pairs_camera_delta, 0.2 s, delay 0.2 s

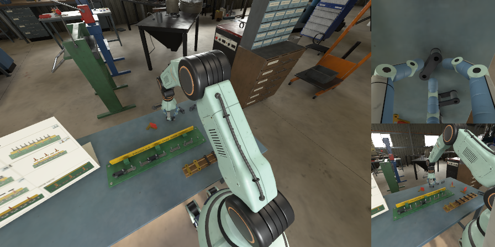R -99 -50 813, -1 61 79, 4 -79 61, 36, tips 0 -26 146, 22 13 147, -23 13 147. Base. Head -28 52. Camera 643, 0 -62 -79

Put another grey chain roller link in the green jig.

position x=+0 y=+7 z=+9 rotation rx=+0.1 ry=-0.1 rz=+0.0 grip=-17 thumb thumb_x=+0 thumb_y=+9 thumb_z=+0 index index_x=-9 index_y=-5 index_z=+0 middle middle_x=+7 middle_y=-3 middle_z=+0 | base forward=+0 left=+0 turn_left=+0.0
